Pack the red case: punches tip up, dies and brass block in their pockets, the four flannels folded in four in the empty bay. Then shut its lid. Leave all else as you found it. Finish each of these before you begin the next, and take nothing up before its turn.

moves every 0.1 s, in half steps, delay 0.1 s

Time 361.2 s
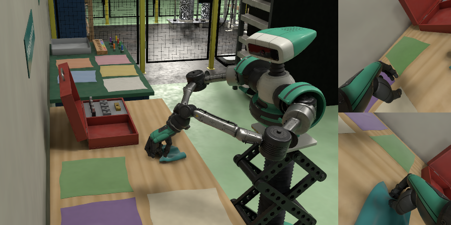C524 R495734649501600500406501465003t515529624i523547624m506547624r490540563l479540556e537677741 L493699588500600500600500500031t515476624i524430625m506430625r490460566l479461560e593664551

Rr500500497l500500498
Rt505536485l500501498
Rr500501497l500501498
Rl500501498
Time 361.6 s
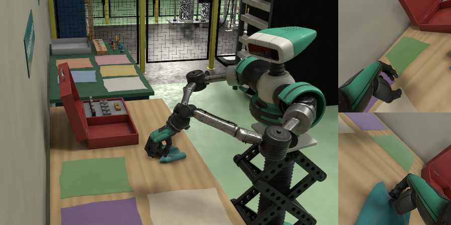C524 R495734649501600500406501465002t515529624i524546624m506546624r490540559l479540554e537677741 L493699588500600500600500500031t515476624i524430625m506430625r490460566l479461560e593664551

Rl500501498
Rm498484490r499501499
hold
Rr499501499
Rr500501499
hold
Rr500501499
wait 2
R502496500
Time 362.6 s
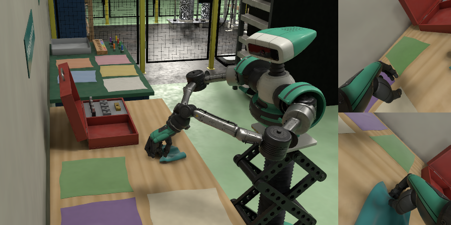C524 R495734649501600500406501465002t515529624i524547624m506547624r490542556l478542551e537677741 L493699588500600500600500500031t515476624i524430625m506430625r490460566l479461560e593664551

R502490502
R503478503
R503468503t504536485
R505460503500500502500m498484490
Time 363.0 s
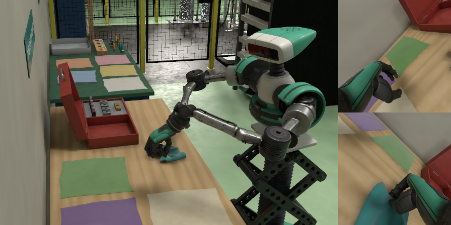C524 R495732649501600500406501465002t515530624i524547624m506547625r490543556l478542551e537676742 L493699588500600500600500500031t515476624i524430625m506430625r490460566l479461560e593664551

R505460503
R503468503
R502476500t504536484
hold
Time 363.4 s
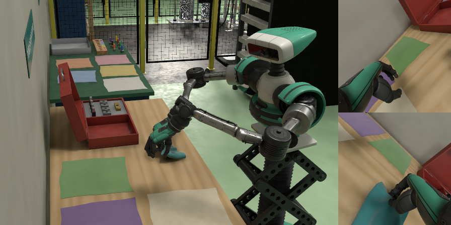C524 R496725650500600500406500465002t515530624i524547625m506547625r490543556l478542551e537673743 L493699588500600500600500500031t515476624i524430625m506430625r490460566l479461560e593664551

R500494500
hold
hold
hold
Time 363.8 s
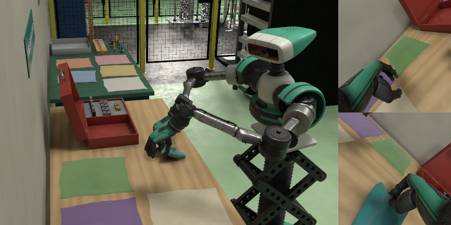C524 R496723650501600500406501465002t515530624i524547625m506547625r490543556l478542551e537672743 L493699588500600500600500500031t515476624i524430625m506430625r490460566l479461560e593664551

R502488502
R501472504
R502454511
R501446515
R498448528500502502500
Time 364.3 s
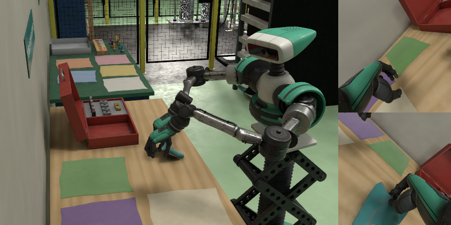C524 R496718651501600500406501465002t515530624i524547625m506547625r490543556l478542551e537670744 L493699588500600500600500500031t515476624i524430625m506430625r490460566l479461560e593664551

R494458544
R491472555
R488480561
R488490563
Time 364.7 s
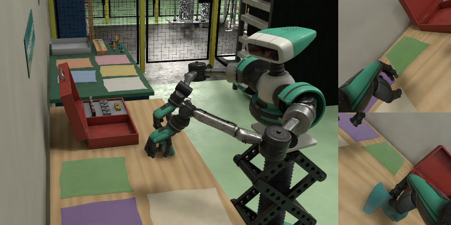C524 R495710657499600500406499466002t515530624i524547625m506547625r490543556l478542551e540667751 L493699588500600500600500500031t515476624i524430625m506430625r490460566l479461560e593664551

R486490562500502500500
R486492562
R486492562
R485494564
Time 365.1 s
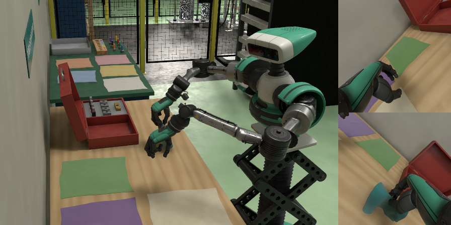C524 R492708671499600500406499467002t515530624i524547625m506547625r490543556l478542551e545665761 L493699588500600500600500500031t515476624i524430625m506430625r490460566l479461560e593664551

R482494562
R480496561500502500500
R478498561
R478500563
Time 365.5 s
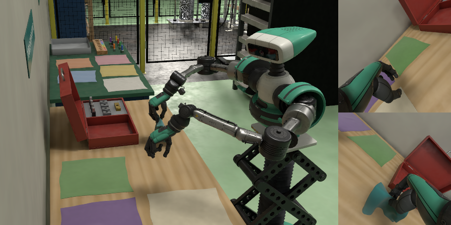C524 R488707684499600500406499467002t515530624i524547625m506547625r490543556l478542551e552663769 L493699588500600500600500500031t515476624i524430625m506430625r490460566l479461560e593664551

R476500562
R476502560500502500500
R475502558
R469502554
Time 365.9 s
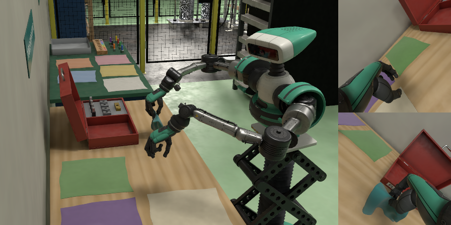C524 R483707696500600499405499468002t515530624i524547625m506547625r490543556l478542551e558662774 L493699588500600500600500500031t515476624i524430625m506430625r490460566l479461560e593664551

R462502551
R454504539502502502500
R447506525499502504500
R441508507499500506500
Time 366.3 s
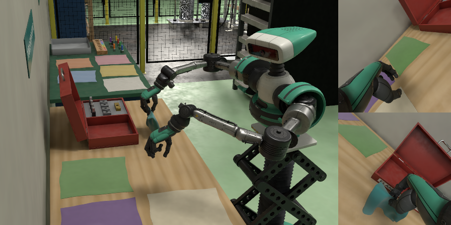C524 R476708706499600500405499469002t515530624i524547625m506547625r490543556l478542551e560662775 L493699588500600500600500500031t515476624i524430625m506430625r490460566l479461560e593664551

R439510496498500508500
R439512488498500510500
R440514486498500510500e470506471
R442518485498500510500
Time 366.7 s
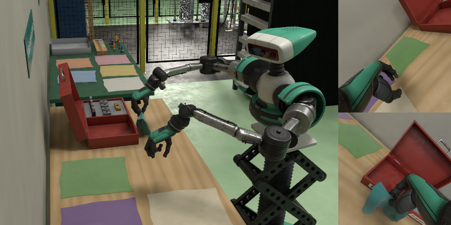C524 R463710706495600498405495469002t515530624i524547625m506547625r490543556l478542551e554664771 L493699588500600500600500500031t515476624i524430625m506430625r490460566l479461560e593664551

R442518485497500512500
R444520485495500513500
R444520485495500513500
R442520485495500513500
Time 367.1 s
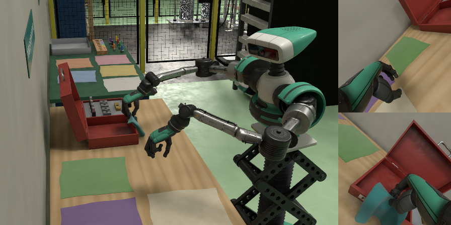C524 R451713703488599496406488469002t515530624i524547625m506547625r490543556l478542551e548666764 L493699588500600500600500500031t515476624i524430625m506430625r490460566l479461560e593664551

R442518485496500516500
R442514485496498516500
R442512483494496517500
R442514483494496517500
